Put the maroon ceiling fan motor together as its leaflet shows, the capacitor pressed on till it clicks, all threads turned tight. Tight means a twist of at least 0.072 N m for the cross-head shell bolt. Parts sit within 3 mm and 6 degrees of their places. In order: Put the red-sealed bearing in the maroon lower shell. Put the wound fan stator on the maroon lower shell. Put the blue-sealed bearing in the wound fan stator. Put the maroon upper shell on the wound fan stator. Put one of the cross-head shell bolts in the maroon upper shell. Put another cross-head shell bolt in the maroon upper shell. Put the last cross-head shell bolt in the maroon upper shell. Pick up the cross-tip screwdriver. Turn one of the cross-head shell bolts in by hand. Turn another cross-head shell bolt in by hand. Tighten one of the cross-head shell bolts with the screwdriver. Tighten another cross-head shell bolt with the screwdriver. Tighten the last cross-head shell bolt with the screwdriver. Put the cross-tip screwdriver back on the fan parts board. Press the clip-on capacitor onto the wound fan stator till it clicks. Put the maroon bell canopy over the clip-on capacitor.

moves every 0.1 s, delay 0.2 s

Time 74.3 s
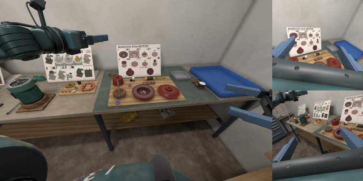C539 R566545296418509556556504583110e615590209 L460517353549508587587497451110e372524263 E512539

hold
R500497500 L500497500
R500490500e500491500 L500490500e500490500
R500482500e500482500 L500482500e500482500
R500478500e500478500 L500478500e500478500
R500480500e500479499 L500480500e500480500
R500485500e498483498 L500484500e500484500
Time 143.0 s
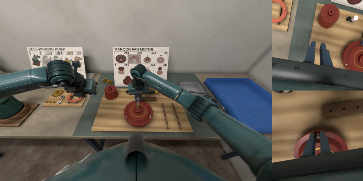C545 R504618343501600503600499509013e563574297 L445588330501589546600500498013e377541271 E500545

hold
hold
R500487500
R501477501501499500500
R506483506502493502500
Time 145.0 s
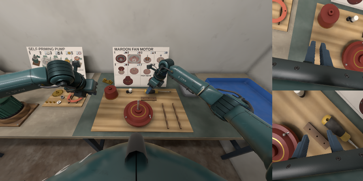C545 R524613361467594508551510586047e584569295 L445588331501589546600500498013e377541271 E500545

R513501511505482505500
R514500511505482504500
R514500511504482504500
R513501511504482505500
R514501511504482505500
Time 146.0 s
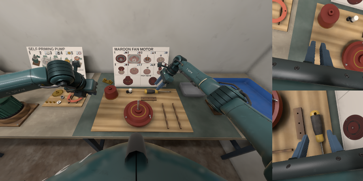C545 R536614371450587497495501600047e578563300 L445588331501589546600500498013e377541271 E500545

R500502500
R499512500
R498523499500501500500
R498527499
R500524500
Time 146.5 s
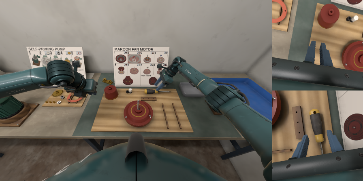C545 R536619371451587497496502600047e577564299 L445588331501589546600500498013e377541271 E500545

R501515501
R500507500
hold
hold
hold
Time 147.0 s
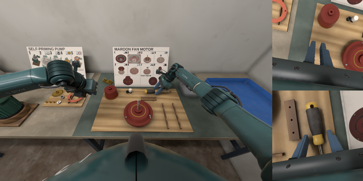C545 R536626371451587497496501600047e574566299 L445588331501589546600500498013e377541271 E500545

R500500500500500500468
hold
hold
hold
hold
hold
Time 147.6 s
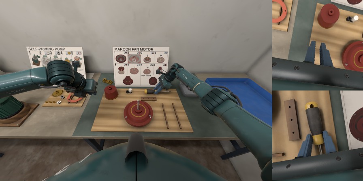C545 R536626371451587497496501600027e574566299 L445588331501589546600500498013e377541271 E500545

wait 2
R500481500 L508495502502507500500
R499463499501501501500 L516491505504515500500
R495460492504502505500 L518489505505517500500
R489467484506503511500e535517479 L517490504505516499500
R487470479507504514500 L518489504504516499500
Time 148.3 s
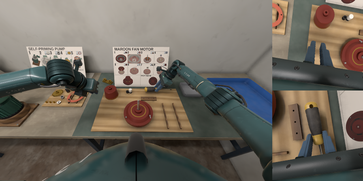C545 R535616371450586499497500600026e582566297 L449586332507587549599501484013e378541271 E500545

R486468478508504516500 L518489505504517500500
R485466477509504516500 L518489505505517500500
R484466477509504516500 L518489504505517499540
R484466477509504516500 L519489504504518499540e501494503
R485466477509504516500 L519489504504518500540e503495505
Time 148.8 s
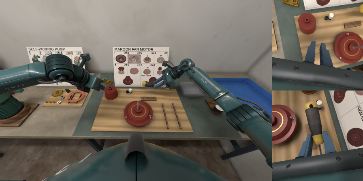C545 R528599359430569516507485599026e599575282 L459580334524583551589502454013e378540273 E500545

R486465477508504516500 L519488504505518500536e503497505
R487465477509504516500 L518489504505517499500
R486466477509504516500 L518489504505517499500
R487465477509504516500 L518489503504518499500
R491475484506503511500 L518489503504518500500
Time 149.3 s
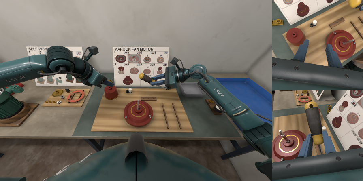C545 R520580347415542533522472594026e607582269 L469574337541578546569507428053e381538276 E500545

R496490493 L518489503505517500500
L519489503505517499500
L518489503505518499500
L518489503505518500500
L518489502504517500500
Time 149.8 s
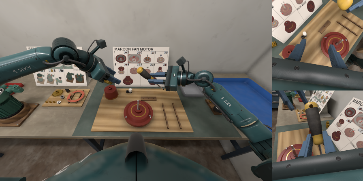C545 R517572341412528538529469591026e608583265 L479568338556574536541513410058e385538281 E500545

L518490502504517499500
L517490502505518499500
L517489502505518500500
L517489502505518500500
L517489502505518500500
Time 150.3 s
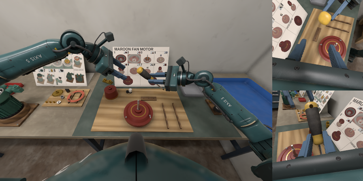C545 R517572341412529538529469591026e608583265 L489562339567571521509521403058e392539288 E500545

L517490502504517500500
L517489503504517499500e521497515
Re498502498 L517490502505517499500e520496513
L512493501504512500500
L505497500501505500500
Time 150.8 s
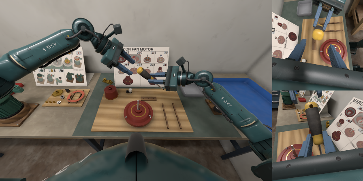C545 R517572342412529538529469591026e607584265 L498557341572570504477528407058e402539296 E500545

R500499500
L499500500
hold
hold
L508509499500499500500
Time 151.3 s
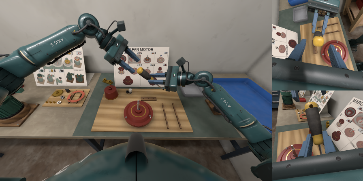C545 R517572342412529538529469591026e607584265 L500555341572569499470530410058e404538297 E500545

L516517498
L520520499500499500500
L520519500
L520520501
L519518501
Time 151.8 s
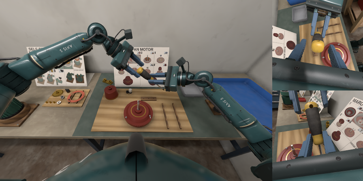C545 R517572342412529538529469591026e607584265 L508563340572569500471530409058e408541299 E500545

L511511500
hold
hold
L500500500500500500461
hold
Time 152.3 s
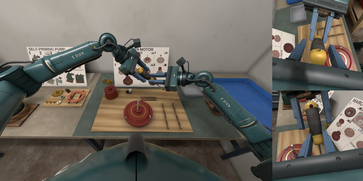C545 R517572342412529538529469591026e607584265 L513568340572569501471530409058e411544300 E500545

hold
hold
hold
hold
hold
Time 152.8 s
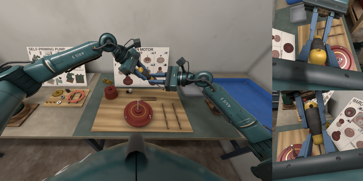C545 R517572342412529538529469591026e607584265 L513568340572569500471530409033e411544300 E500545

hold
R500500500500500500524
hold
hold
hold
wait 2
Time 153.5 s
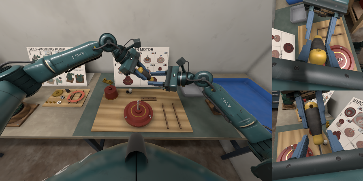C545 R517572342412529538529469591050e607584265 L513568340572569500471530409033e411544300 E500545

R507497497
R520492491
R530488486
R533487485
R532487486
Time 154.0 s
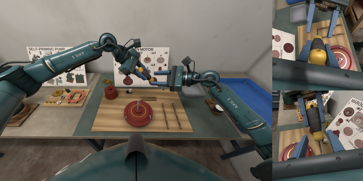C545 R525569338412529538529469591050e613582260 L513568340572569500471530409033e411544300 E500545

R532487486
R532487486
R532486486
R525490489
R511495495
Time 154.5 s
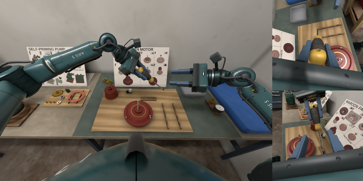C545 R543562330412528538530469590050e623574247 L513568340572569500471530409033e411544300 E500545

hold
hold
hold
L494498500486485504500
L488498501472470509500
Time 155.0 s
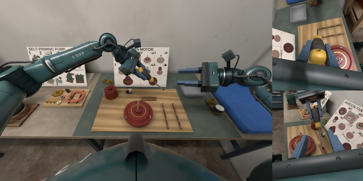C545 R545560329412528538529469591050e624572245 L513568340572569500471530409033e411544300 E500545

L486498501467463511500
L486498501468461511500
L486498502470460511500
L487499501472459511500
L488500501474458511500
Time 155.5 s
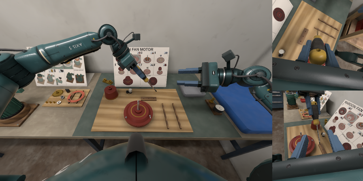C545 R545560329412528538529469591050e624573245 L506567341556583501535477409033e412533301 E500545

L488501502476457511500e507478500
L489501502478455511500e507478499
L489501501480454511500e509481500
L490503501482454511500e510483500
L491505501484453511500e512483500
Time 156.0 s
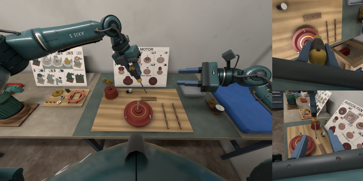C545 R545560329412528538529469591050e624572245 L500568342536593500591465480033e416522301 E500545

L495508502486452511500
L500510501488452511500
L506512501490451511500
L511514501493451511500
L514514501495450512500
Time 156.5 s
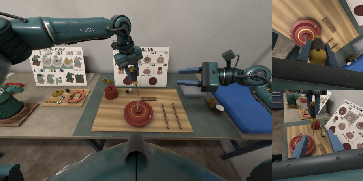C545 R545560329412528538529469591050e624572245 L498573342515599499573489567033e427514302 E500545

L514513500497453511500
L509508500499471507500
hold
R500500500
L500500500500500499500
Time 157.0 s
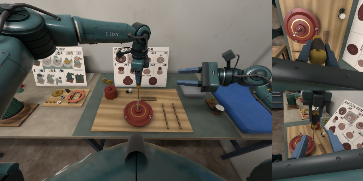C545 R545560329412528538529469591050e624572245 L503578343499600499520501598033e440512303 E500545

R500502500499500499500 L498498500
R495509498495502495500 L487485499
R490517496490504491500 L473473497
R488520495488505489500 L461479494
R489521495488505489500 L454491493
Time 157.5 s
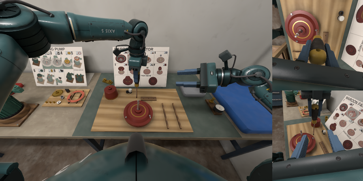C545 R543564328415537538530474592050e626569247 L498572342500600499520501598033e434509302 E500545

R489521495488505489500 L451497493
R490521495488505489468 L450497492
R490521495488505488500 L450497491
R489520494487505488500 L451497492e462498480
R489520494487505489500 L451498492
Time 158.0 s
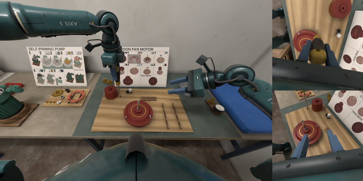C545 R538576326430562534535489593038e624566255 L471569338500600499520501598033e411507294 E500545

R490520494488505489500 L455498492
R490520494488505488500 L472499495
R490519494488505488500 L491499499
R491519494488506489500
R491519494488505489500
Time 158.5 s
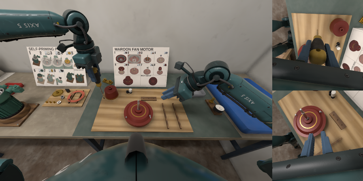C545 R532587322448583522543502590018e616569268 L453568335500600499520501598033e397508286 E500545

R490519493488505488500
R489519493488505488500
R490519493488505489500
R490518493488505489500
R490518493487505489500
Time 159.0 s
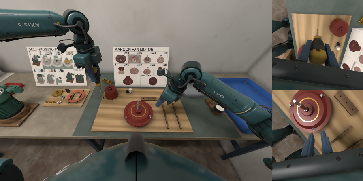C545 R526597319469595506553512584018e604571280 L454568335499600499520501598033e397508286 E500545

R490518493487505489500e477498518
R490517493488505489500e479493518
R490517493489504489500e481491517
R494519496493503494500e490494510
R498520499498501498500e499500501
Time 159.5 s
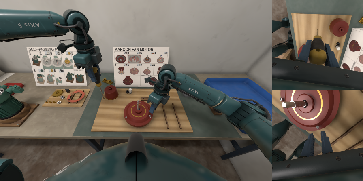C545 R521607315489598485563518575018e592570290 L454568335499600499520501598033e397508286 E500545

R501513500e501502498
R500504500
R500501500
hold
R500501500
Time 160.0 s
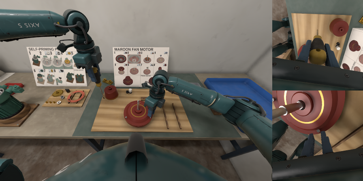C545 R520613314491598483564519574018e592570290 L454568335499600499520501598033e397508286 E500545

R500505500499501501500
R500510500
R501510500
R500507500
R500504500
R500502500
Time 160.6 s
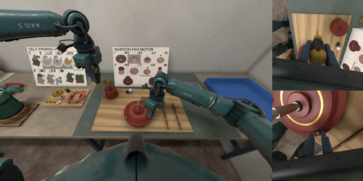C545 R520616314490598483565520573018e592572289 L454568335499600499520501598033e397508286 E500545

R500501500
R500500500500500500482
hold
hold
hold
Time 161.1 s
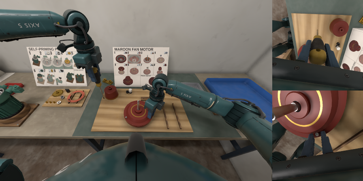C545 R520617315490598483565520573014e592572289 L454568335499600499520501598033e397508286 E500545

hold
hold
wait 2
R500500499506500504500
R500500499511500508500
R501500498513500509500
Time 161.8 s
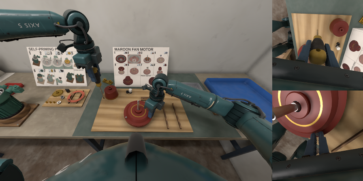C545 R520617314488598486564519574008e594572288 L454568335499600499520501598033e397508286 E500545

R501500498513500509500
R500500499514500509500
R501500499514500509500
R501500498513500509500
R501500498513500509500
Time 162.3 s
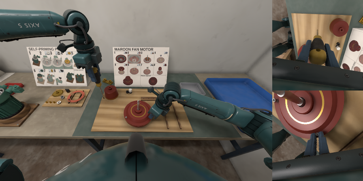C545 R521617314471595511562509578008e605574278 L454568335500600499520501598033e397508286 E500545

R500500499514500508500
R500500499513500508500
R500501499508500505500
R501502499
R500503500
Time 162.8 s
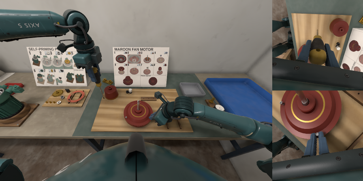C545 R521617313459585532561500579008e613575267 L454568335499600499520501598033e397508286 E500545

R500504500
hold
hold
hold
R500500500500500500510
R500500500500500500508
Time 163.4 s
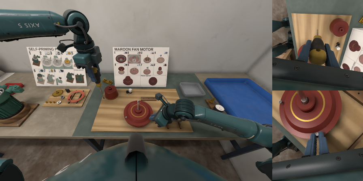C545 R521618313459585532561500579008e613575267 L454568335499600499520501598033e397508286 E500545

hold
hold
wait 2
R500495500
R500489500
R500485500
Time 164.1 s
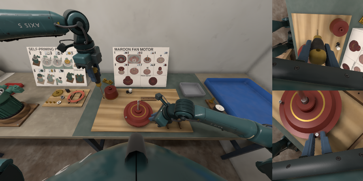C545 R521618313459585532561500579016e613575267 L454568335499600499520501598033e397508286 E500545

R500482501499501500500
R496471508497507499500
R492461515495513497500
R490457518494515495500
R490459518493516495503
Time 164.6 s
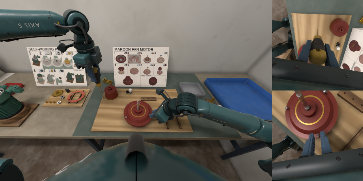C545 R520606315462587532567502574016e609572275 L454568335499600499520501598033e397508286 E500545

R490467518493516496500
R491477518494516496500
R491488517494516496500
R490496517493516496500e474489520
R490501517493515496500e476485518
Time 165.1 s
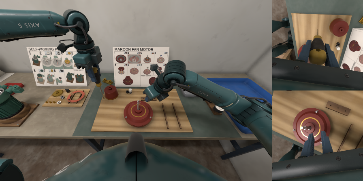C545 R515589325479593530586504551019e592566292 L454568335499600499520501598033e397508286 E500545

R490503517494515496500e478483516
R490510517494516496500e479487513
R490520517494516496500e479490511
R490531517494515496500e478499507
R490540517494515496500
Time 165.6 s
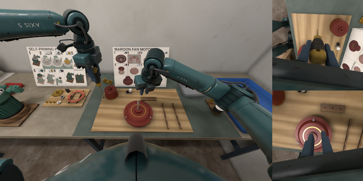C545 R509592334494598521597501523019e580559300 L454568335499600499520501598033e397508286 E500545

R490545516494516496500
R491544515494515496500
R494527509497508498500
R498510503
hold
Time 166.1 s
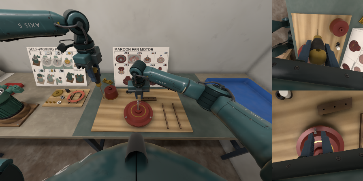C545 R504613343506599509600494495019e566564301 L454568335499600499520501598033e397508286 E500545

hold
R499503500500504501500
R499507499500507501500
R499508499500505500500
R500507500
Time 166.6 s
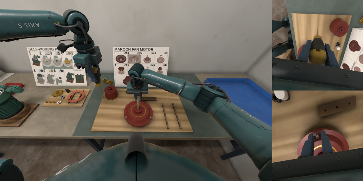C545 R504615343506599510599495491019e566565301 L454568335499600499520501598033e397508286 E500545

R500504500
R500502500
R500501500
R500501500500500500481
hold
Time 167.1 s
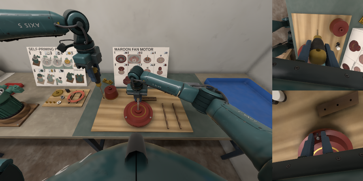C545 R504617343506599509599495488019e566566301 L454568335499600499520501598033e397508286 E500545

hold
hold
hold
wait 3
R500499500495503503500
R501499501491507505500
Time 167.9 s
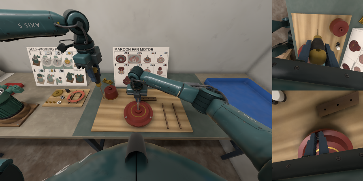C545 R504618343506599509599495488008e566566301 L454568335499600499520501598033e397508286 E500545

R501500501489508506500
R500500501489508506500
R500500501489509506500
R500500501489509505500
R501500501489509504500
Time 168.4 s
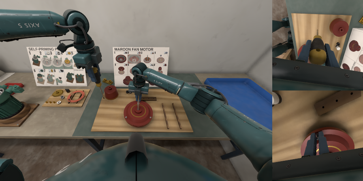C545 R504617343497600492597501476008e564567301 L454568335499600499520501598033e397508286 E500545

R501500501489509504500
R500500501489509504500
R500500501489509504500
R501500500489509503500
R501500500490509502500
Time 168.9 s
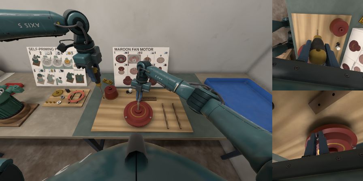C545 R504617344486595472591502459008e560566301 L454568335499600499520501598033e397508286 E500545

R500501501494505501500
hold
R500502500500500500500
R501503500
hold
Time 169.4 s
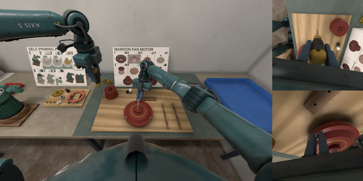C545 R504618344480591463587499451008e557565302 L454568335499600499520501598033e397508286 E500545

hold
R501501500
hold
R501500499
hold
R500501499
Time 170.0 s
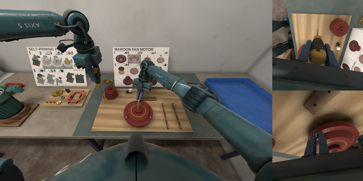C545 R504618344480591463587499450008e557565302 L454568335499600499520501598033e397508286 E500545

hold
R500501500
R500501500
R500501500
hold
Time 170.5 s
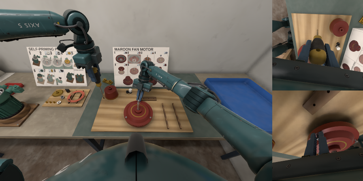C545 R504618344480591463587499450008e557566301 L454568335499600499520501598033e397508286 E500545

hold
R500500500500500500510
R500500500500500500506
hold
hold
hold
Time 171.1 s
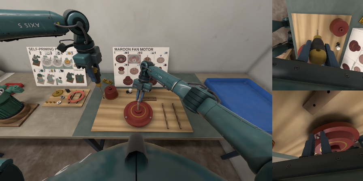C545 R504619344480591463587499450014e557566301 L454568335499600499520501598033e397508286 E500545

hold
R500495500
R501488501501500500536
R505476503503498501500
R510468505507494502500
R513473503511491502500
R512484499513490503500
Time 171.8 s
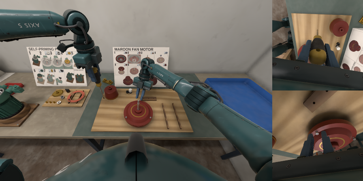C545 R506611344480592466588502453030e562563302 L454568335499600499520501598033e397508286 E500545

R511490497513489503500
R511490497514488503500
R511489497514488504500
R512489497514489504500
R512489496514489503500
